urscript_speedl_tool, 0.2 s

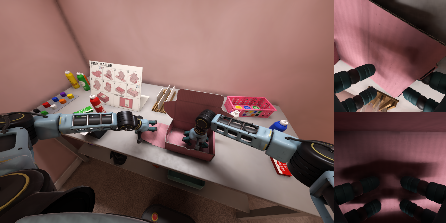R 149 574 319, -6 100 4, -96 -7 28, 25, tips 19 -21 109, 19 20 109, -19 20 109, -19 -20 109. L -103 550 405, 34 84 42, -94 34 7, 36, tips 19 26 111, 19 -26 111, -19 -26 110, -19 26 110. Base. Head 17 45. Camera 571, 0 70 71, 100 0 0

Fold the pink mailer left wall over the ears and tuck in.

speedl(in_tool([0.000, 0.000, 0.000, 0.00, 0.00, 0.00]), a=5) # right
rq_move(175) # right
set_thumb([-0.005, 0.001, 0.003]) # right
set_index([0.000, 0.000, 0.000]) # right
set_middle([0.000, 0.000, 0.000]) # right
set_ring([0.000, 0.000, 0.000]) # right
speedl(in_tool([-0.027, -0.116, -0.105, 0.11, 0.70, -0.16]), a=5) # left
rq_move(173) # left
set_thumb([0.000, 0.000, 0.000]) # left
set_index([0.000, 0.000, 0.000]) # left
set_middle([0.000, 0.000, 0.000]) # left
set_ring([0.000, 0.000, 0.000]) # left
set_base([0.000, 0.000, 0.00])
set_head([0.00, 0.00])
